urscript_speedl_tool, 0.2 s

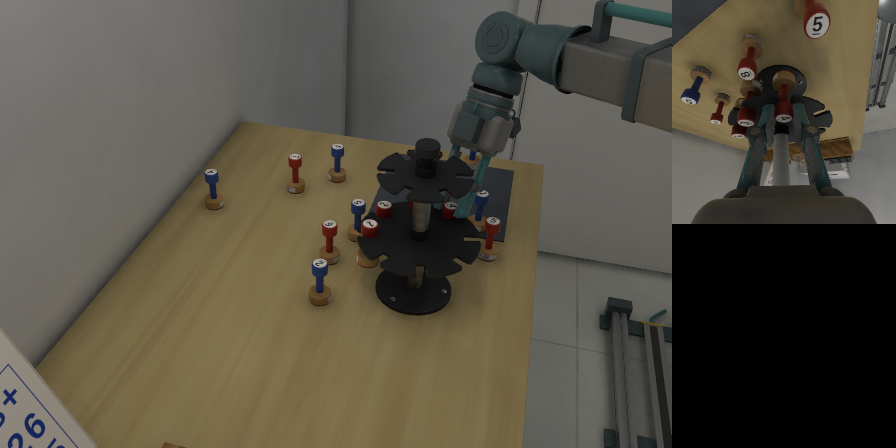R 173 548 819, -27 91 -32, 76 0 -65, 21. Base. Camera 664, 1 58 81, 100 -1 0

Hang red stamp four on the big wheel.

speedl(in_tool([-0.008, -0.070, 0.006, -0.10, 0.00, -0.22]), a=5)
rq_move(224)
set_base([0.000, 0.000, 0.00])
